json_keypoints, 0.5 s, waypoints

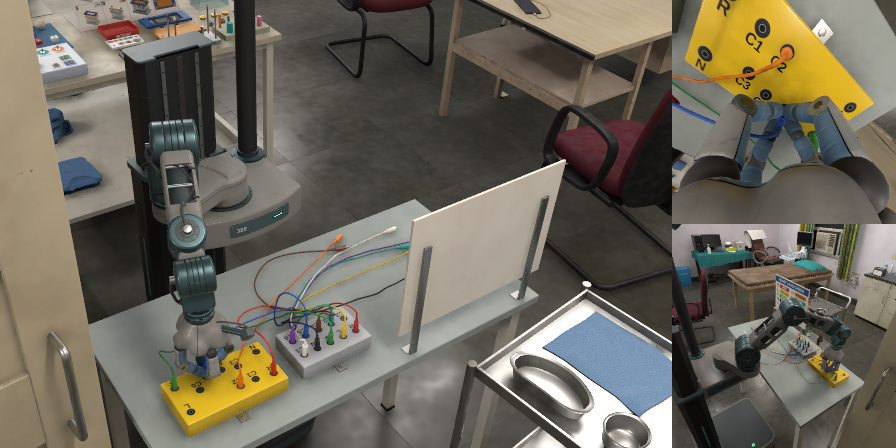R 513 -333 65, -4 5 -100, -16 -99 -5, 5, tips 0 -13 155, 10 0 155, 0 10 156, -13 0 156. Base. Camera 1520 -892 1289, -60 53 -60, 63 77 5
{"arm": {"points": [517.4, -339.3, 185.1, 514.6, -320.8, 66.0, 510.7, -345.0, 64.8], "thumb": [0.0, -13.3, 155.4], "index": [10.3, 0.0, 154.9], "middle": [0.0, 10.2, 155.8], "ring": [-13.3, 0.0, 156.1]}, "base": [0.0, 0.0, 0.000]}

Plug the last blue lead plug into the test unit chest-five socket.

{"arm": {"points": [518.0, -340.2, 170.9, 515.2, -324.1, 51.6, 512.0, -343.9, 50.7], "thumb": [0.0, 5.6, 143.3], "index": [-16.7, 0.0, 134.9], "middle": [0.0, -18.9, 133.8], "ring": [16.9, 0.0, 134.8]}, "base": [0.1, 0.0, 0.000]}
